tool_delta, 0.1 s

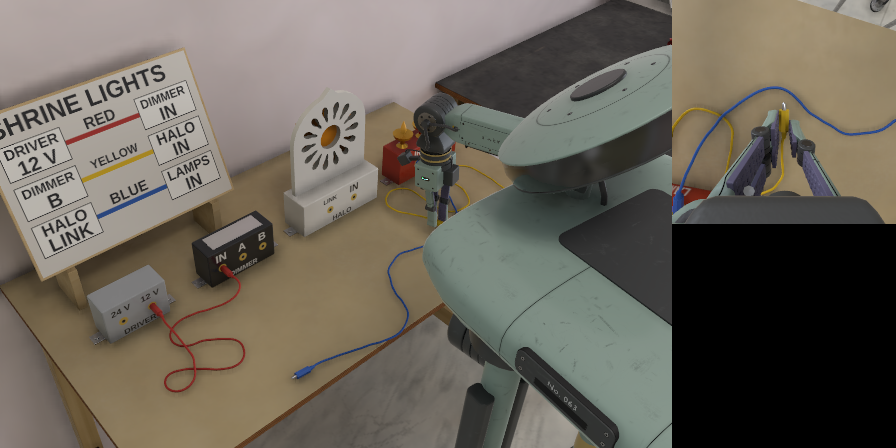R 216 989 1222, 7 100 -5, -57 0 -82, 12. Base. Camera 1040, 0 64 77, 100 0 0

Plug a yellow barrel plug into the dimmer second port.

R489523472502500475488 B500500500
